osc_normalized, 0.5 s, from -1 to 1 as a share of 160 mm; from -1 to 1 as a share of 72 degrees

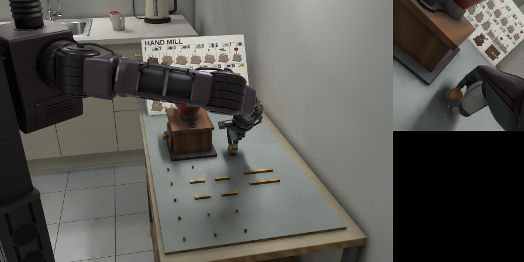R 531 -222 36, -1 0 -100, 57 82 0, 14, tips 13 20 104, 13 58 106, 5 37 56, -8 34 51, -17 33 46. Base. Camera -318 -889 656, 63 62 -46, 70 -72 0

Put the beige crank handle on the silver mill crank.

[0.000, 0.000, 0.294, 0.000, 0.000, 0.000, 1.00, 0.000, 0.000, 0.000, 0.000, 0.000, 0.000, 0.000, 0.007, -0.019, 0.001, 0.002, -0.018, -0.006, 0.007, -0.010, 0.000, 0.000, 0.000]
